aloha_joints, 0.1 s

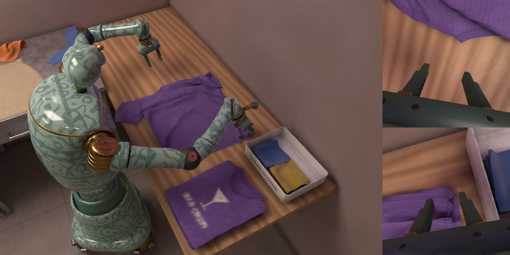R joints 81 23 -57 62 70 -88 58, 749 -222 875, 52 -2 -86, -2 -100 1, 45. L joints 93 71 -73 101 123 -101 -23, 528 374 931, 18 -17 -97, -98 -11 -16, 60. Torso joints 232. Base. Camera 118 -950 1984, 27 59 -77, 89 -45 -3
[1.617, 1.236, -1.275, 1.770, 2.142, -1.761, -0.402, 0.55, 1.415, 0.399, -0.987, 1.078, 1.218, -1.541, 1.010, 0.41, 0.232, 0.000, 0.000, 0.000]

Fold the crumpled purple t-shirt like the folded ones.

[1.617, 1.235, -1.275, 1.769, 2.142, -1.762, -0.402, 0.55, 1.429, 0.398, -0.981, 1.084, 1.243, -1.581, 1.022, 0.41, 0.232, 0.000, 0.000, 0.000]
